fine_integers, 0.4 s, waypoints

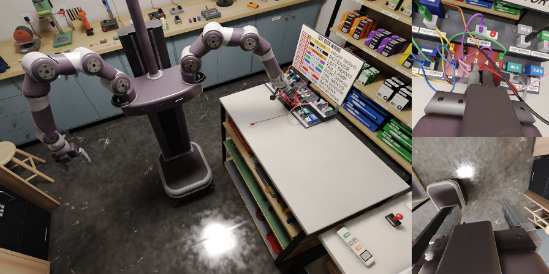R 238 -499 121, 0 0 -100, 0 -100 0, 94. L 229 728 72, 0 61 -79, 100 0 0, 10. Base. Camera 1015 -60 978, -61 17 -78, 37 93 -8
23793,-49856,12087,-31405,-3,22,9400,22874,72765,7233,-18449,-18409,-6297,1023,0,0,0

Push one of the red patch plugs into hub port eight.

23798,-49895,12066,-31404,-2,12,9400,23047,72674,5564,-18536,-18472,-6126,0,-7,-13,1
